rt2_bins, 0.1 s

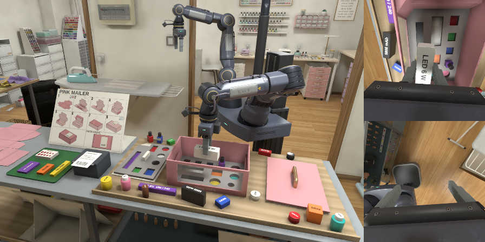R 345 -343 433, 0 0 -100, 0 -100 0, 110. L 456 472 164, -1 0 -100, -58 -81 0, 35. Base. Camera 788 1271 655, -25 -88 -40, -96 28 0

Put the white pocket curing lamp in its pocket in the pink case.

0 128 128 128 128 128 128 0 134 116 116 128 128 132 197 128 128 128
